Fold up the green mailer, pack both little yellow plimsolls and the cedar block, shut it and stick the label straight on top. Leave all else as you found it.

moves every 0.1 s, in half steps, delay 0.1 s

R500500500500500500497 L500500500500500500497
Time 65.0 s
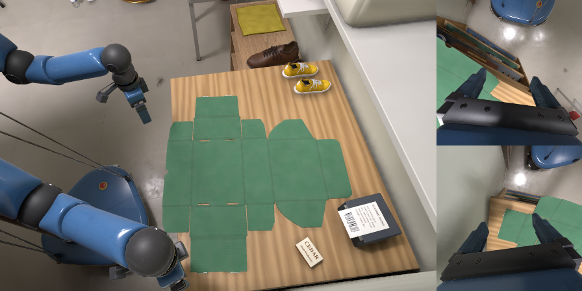C561 R468678267500600500453500588094e397645295 L429688389500600500453500588094e351644398

R488508523 L490504506
R469520558500502500494 L475512519500502500494
R455528582 L464518527
R451528590500502500491 L462518528500502500497
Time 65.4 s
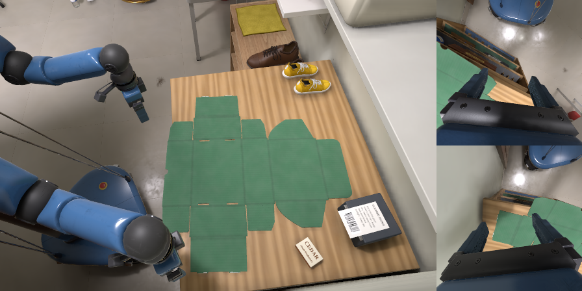C561 R464682275500600500454500589090e393647298 L426690391500600500454500589088e349645399

R454528589500502500500 L463518526
R455530587500502500497 L464518527500502500497
R456532585502502501500 L465520525500504500500
R456532585502502501497 L466520523500502500497
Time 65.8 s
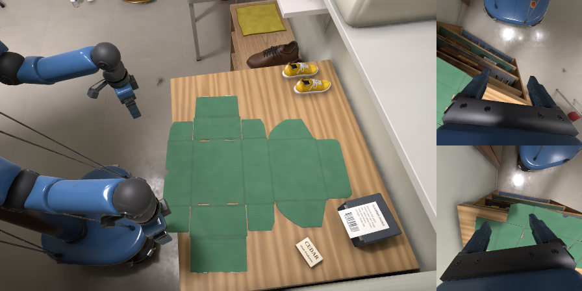C561 R453688295500600499455501589082e379650305 L418694397500600500455500589082e340648401

R456530585503502499500 L465518525500502500500
R455528587503502499497 L464518527500502500497
R455530587500504500500 L464518527500502500500
R456530588500504500497 L464518527500502500497
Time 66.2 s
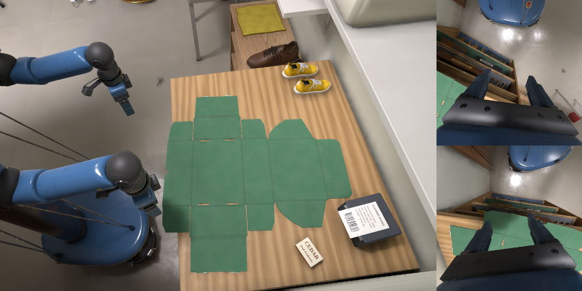C561 R444695314500600500457500590076e367652307 L410699403500600500457500590076e332650402

R456530588 L464518527502502501500
R456530585502502501497 L465520525502502501497
R456530585 L465520525500502500500
R455530587502502501500 L465518525500502500500
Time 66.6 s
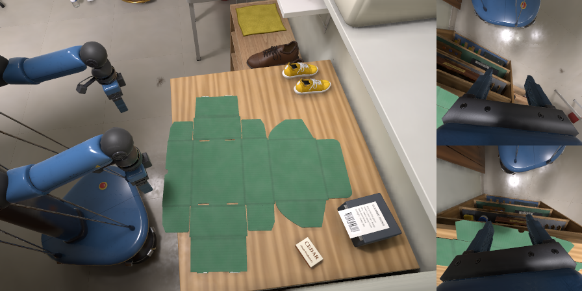C561 R434702333500600499459501591070e360651306 L403703409500600500458500591070e324651403

R468522564 L473512518500502500500
R486510529 L487506507
hold
hold
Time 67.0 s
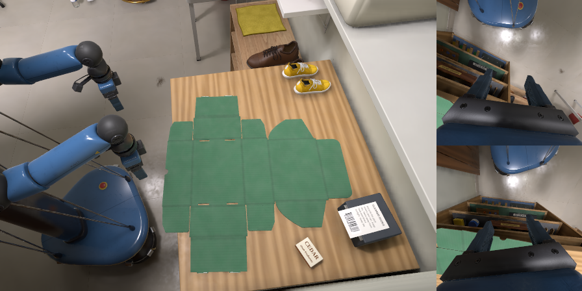C561 R428705344500600499459501591070e360651304 L398705412500600500459500591070e319651403

hold
hold
hold
B503499497
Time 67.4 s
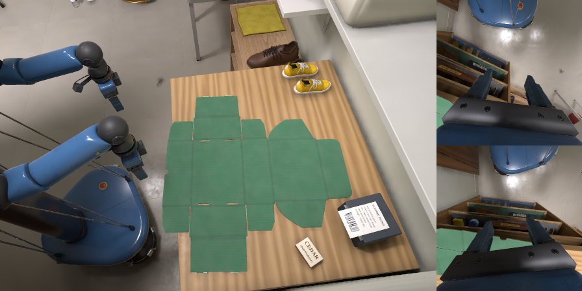C561 R429705344500600500459500591070e360651304 L398705412500600500459500591070e319651403

B508498492
L502500501 B514497486
B520496481
B525494476
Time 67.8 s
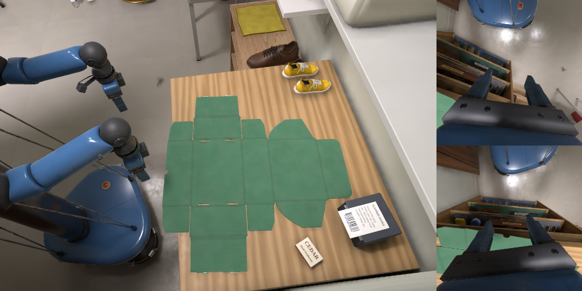C561 R432705341500600500462500593070e362651304 L404705411500600500462500592070e323651404

B529493472
B531492469
B534492467
B536491464
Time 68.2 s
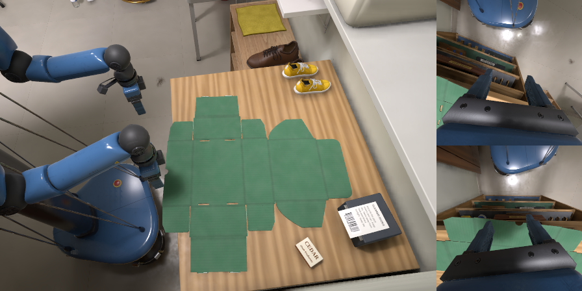C561 R445705335500600500470500596070e370651304 L423705407500600500470500595070e341651407

B538491462
B538490462
B538491463
B537491463
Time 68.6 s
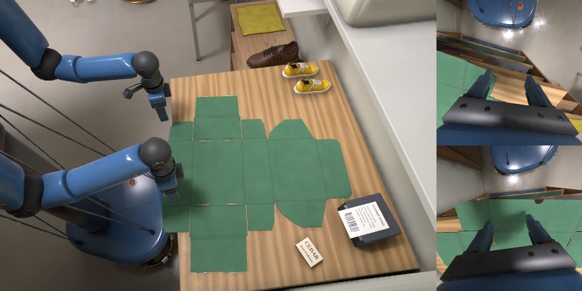C561 R460705325500600500482500598070e382651303 L446705399500600500481500598070e364651408

B535491465
B533492468
R498498499 B529493471
B525494474
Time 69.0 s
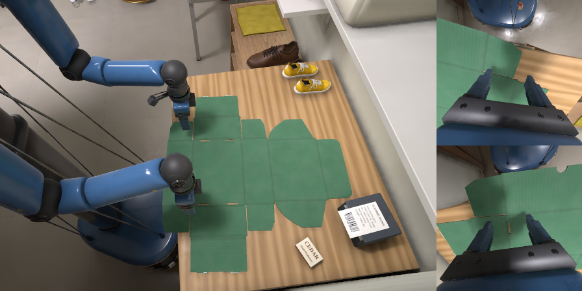C561 R472706314500600500492500600070e393651300 L467705389500600500492500600070e386651407

B521495479
B517496484
B511498489
B505499494
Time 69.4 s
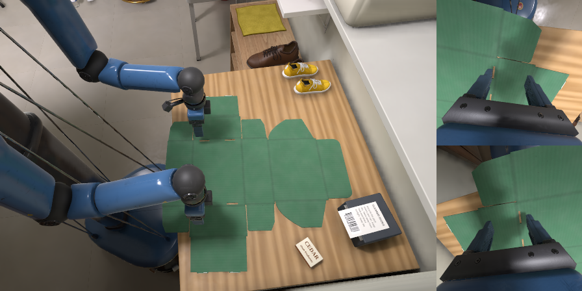C561 R479706307500600500498500600070e399651298 L478706382500600500498500600070e400651405

hold
hold
hold
hold
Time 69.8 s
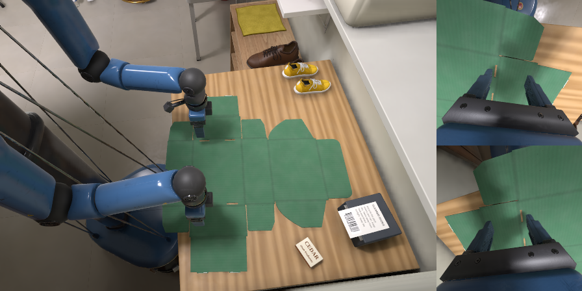C561 R479705307500600500499500600070e400651298 L478705382500600500498500600070e402651404

hold
R503506499 L503506499
R504532497 L505532498
R504556497500502500500 L508554497500502500500
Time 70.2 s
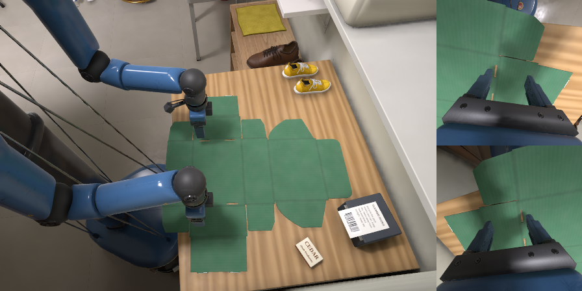C561 R479707307500600500499500600070e400651297 L478707382500600500498500600070e402651405

R503548499 L505548498
R502528501 L503528499
R506512505500498500500 L504512504
R514506512 L510506512500498500500
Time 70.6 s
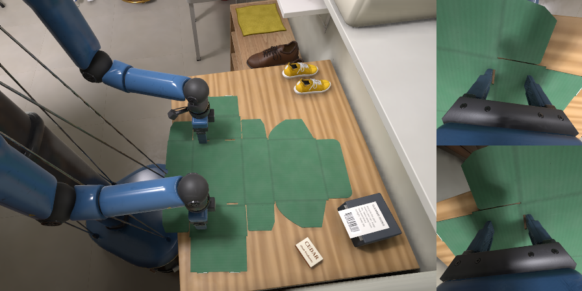C561 R480715306500600500499500600070e401651298 L479715381500600500499500600070e403651404

R528506520500496500500 L516506521500494500500
R539506529500494500500 L523506529500494500500
R548506535500492500500 L525506535500494500500
R550506538500492500500 L529506537500492500500
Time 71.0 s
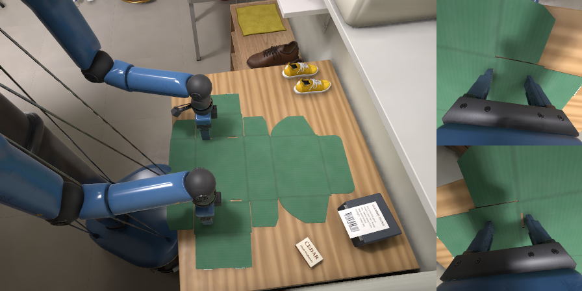C561 R486715311500600500496500600070e406651298 L482715385500600500496500600069e405651404

R548506537500492500500 L527506536500492500500
R542506532500492500500 L524506532500494500500
R532506525 L519506525500494500500
R521504517500498500500 L512504517
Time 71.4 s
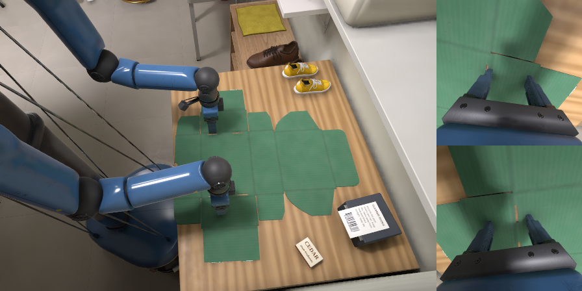C561 R495715318500600500490500599070e417651300 L487715392500600500490500600070e409651404

R512492508500498500500 L507492508
R500478500 L497480505
R465470480504500500500 L461472512497500501500
R426472461506500501500 L419472520494500499500
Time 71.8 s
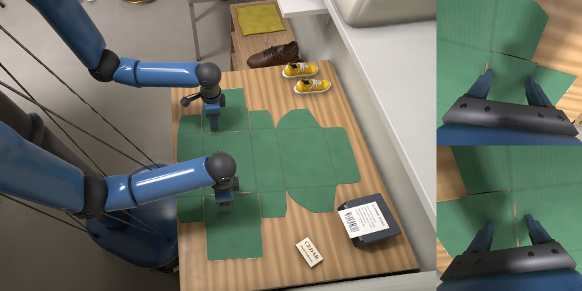C561 R496712319500600500489500599070e419651301 L488712394500600500489500599070e409651404

R405474453507500499500 L398472521492500498500
R409474455507500499500 L403474521492500498500
R444484472 L440484513
R484496492501500503500
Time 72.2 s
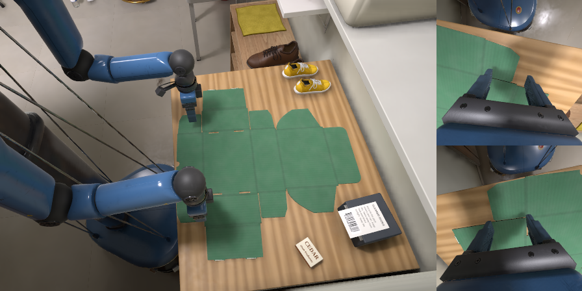C561 R477706309500600506489494599070e400651298 L467707399501600494489506599070e390651406

R506504501
hold
hold
hold
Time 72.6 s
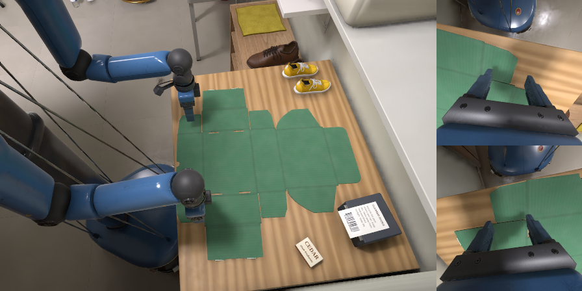C561 R478707309499600506489494599070e399651297 L468707399500600494489506599070e387651406

R492496498 L491498500
R492498498 L493498501
L497500501
hold
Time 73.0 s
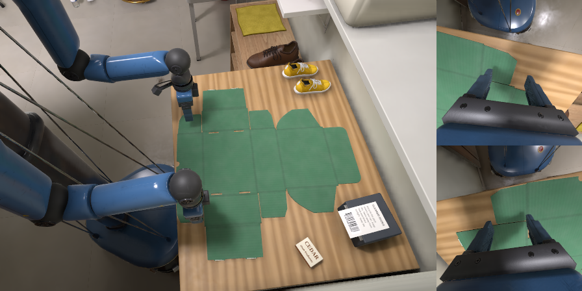C561 R476707309499600506489494599070e398651297 L466706399501600494489506599070e387651406

hold
hold
R496490494500498500500 L486492493500496500500
R496484491500494500500 L473484487500492500500
